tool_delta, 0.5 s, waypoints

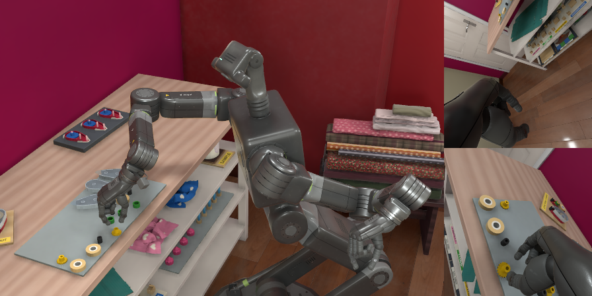R -334 1064 1392, 0 100 0, -96 0 -28, 12, tips 15 28 124, 15 66 125, 6 44 74, -10 40 66, -21 39 59. L 343 1020 1138, -4 91 -41, 100 0 -10, 12, tips 15 -27 124, 16 -65 126, 7 -44 74, -10 -40 66, -21 -39 59. Base. Camera 1941, -1 51 86, 100 1 0

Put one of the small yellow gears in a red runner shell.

R500499529500500500501t500500500i500500500m500500500r500500500l501500499 L500500500t500500500i500500500m500500499r500500500l501500499 B500500500
